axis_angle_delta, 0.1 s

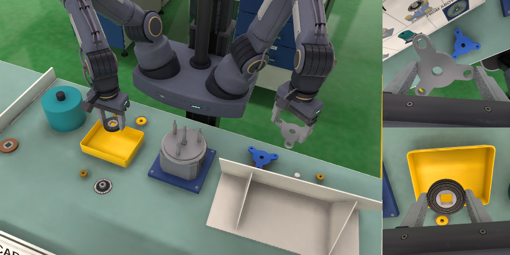R 462 -116 121, 0 0 -100, 1 -100 0, 55. L 372 387 228, 0 0 -100, -50 -86 0, 86. Base. Camera 1066 334 916, -64 -21 -74, -36 93 4

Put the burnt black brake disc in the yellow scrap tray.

right position: 0.1 -1.1 -2.2; rotation: -0.63 -0.71 -0.31 0.2; gripper: 4.5
left position: 0.0 0.0 0.1; rotation: 0.94 -0.35 0.00 0.1; gripper: 7.6
base: 0.0 0.0 0.0
